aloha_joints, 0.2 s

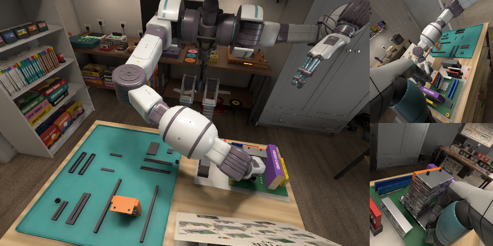R joints 101 8 -96 73 121 -60 -59, 627 243 60, -16 1 -99, -40 91 7, 8, tips 21 38 154, 24 78 155, 9 55 93. L joints 121 119 -71 139 119 -74 -17, 331 429 385, 0 0 -100, -77 64 0, 119, tips 21 12 152, 34 -127 155, 9 -129 155. Torso joints 478. Base. Camera 1056 16 694, -74 -7 -67, -15 99 7
[2.107, 2.070, -1.236, 2.423, 2.069, -1.289, -0.296, 1.00, 0.021, 0.012, 0.152, 0.034, -0.127, 0.155, 0.009, -0.129, 0.155, 1.763, 0.135, -1.684, 1.281, 2.105, -1.041, -1.028, 0.07, 0.021, 0.038, 0.154, 0.024, 0.078, 0.155, 0.009, 0.055, 0.093, 0.478, 0.000, 0.000, 0.000]

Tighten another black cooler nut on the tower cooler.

[2.107, 2.071, -1.237, 2.423, 2.069, -1.289, -0.297, 1.00, 0.022, 0.012, 0.153, 0.034, -0.128, 0.155, 0.009, -0.129, 0.155, 1.764, 0.134, -1.685, 1.280, 2.104, -1.040, -1.025, 0.05, 0.021, 0.042, 0.154, 0.024, 0.076, 0.155, 0.009, 0.055, 0.093, 0.478, 0.000, 0.000, 0.000]
